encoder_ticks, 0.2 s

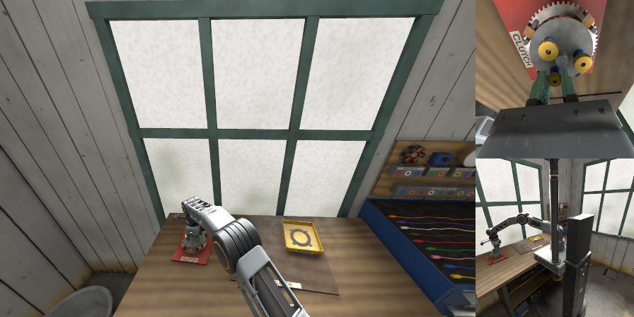R joints -39 60 57 0 63 132, 530 383 95, 0 0 -100, 100 -6 0, 22. Torso joints 574. Base. Camera 31 170 771, 89 3 -46, 4 -100 0
1603,2730,2696,2049,2763,3554,22,574,0,0,2048

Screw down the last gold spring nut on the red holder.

1603,2729,2699,2049,2759,3847,0,574,0,0,2048
